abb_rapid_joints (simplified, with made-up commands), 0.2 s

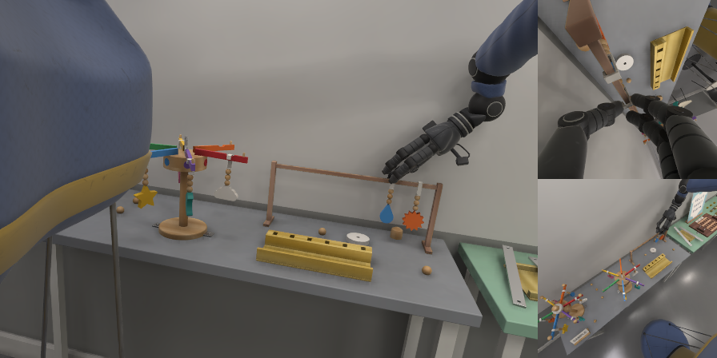R joints 96 56 -121 68 -58 56 -47, 817 -494 186, -8 69 -72, -90 26 35, 6, tips 0 -17 176, 15 14 178, -15 9 177. Torso joints 780. Base. Camera -210 -390 404, 94 20 -26, 23 -97 9
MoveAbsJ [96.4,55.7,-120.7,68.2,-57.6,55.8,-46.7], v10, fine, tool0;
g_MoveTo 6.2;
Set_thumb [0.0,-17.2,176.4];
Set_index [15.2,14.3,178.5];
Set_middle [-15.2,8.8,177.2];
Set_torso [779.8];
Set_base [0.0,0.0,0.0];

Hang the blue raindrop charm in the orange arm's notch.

MoveAbsJ [97.1,56.3,-120.6,69.1,-58.2,55.6,-46.5], v50, fine, tool0;
g_MoveTo 0.0;
Set_thumb [0.0,-14.7,175.5];
Set_index [15.2,10.6,177.5];
Set_middle [-15.2,8.7,177.2];
